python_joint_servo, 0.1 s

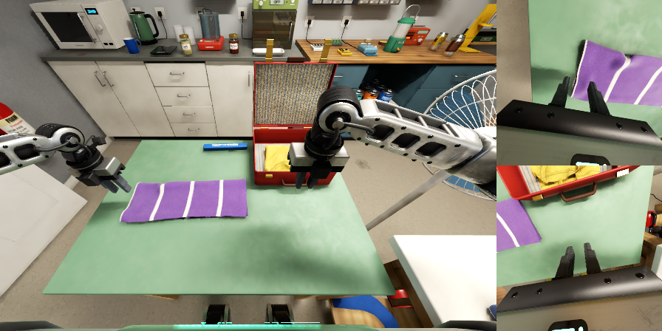R joints 69 43 -71 120 -102 101 73, 368 -147 172, 0 0 -100, 0 -100 0, 20. L joints 69 72 -87 91 -92 71 18, 417 413 75, 0 -8 -100, 0 -100 8, 34. Torso joints 455. Base. Head 0 49. Camera 118 0 526, 66 0 -75, 0 -100 0
right.servo_j([1.201, 0.757, -1.247, 2.094, -1.775, 1.755, 1.276])
right.gripper.move(0.020)
left.servo_j([1.200, 1.265, -1.521, 1.581, -1.610, 1.246, 0.309])
left.gripper.move(0.034)
torso.move(0.455)
base.move(0.000, 0.000, 0.000)
head.move(-0.001, 0.849)

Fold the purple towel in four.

left.servo_j([1.150, 1.246, -1.529, 1.545, -1.591, 1.177, 0.280])
